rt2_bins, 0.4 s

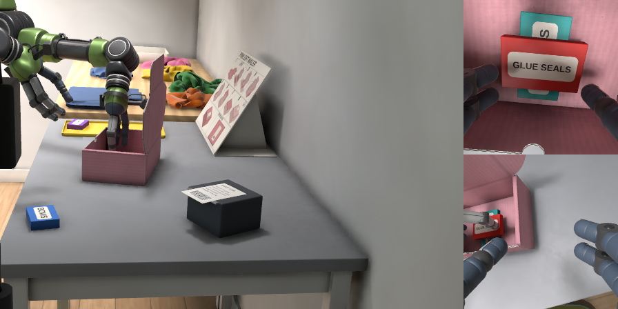R 511 -173 987, 62 20 -76, 0 -97 -26, 60, tips 0 -39 146, 12 37 146, -12 38 147. L 589 28 846, 2 1 -100, 3 -100 -1, 74, tips 0 46 145, 12 -45 147, -12 -46 147. Base. Camera 953 -1481 1284, -4 96 -28, 100 6 7

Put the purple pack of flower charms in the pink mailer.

0 128 128 128 128 128 128 134 128 128 128 128 128 128 128 128 128 120 165 163 120 110 159 120 128 124 128 128 131 128 128 131 128 128 128 128
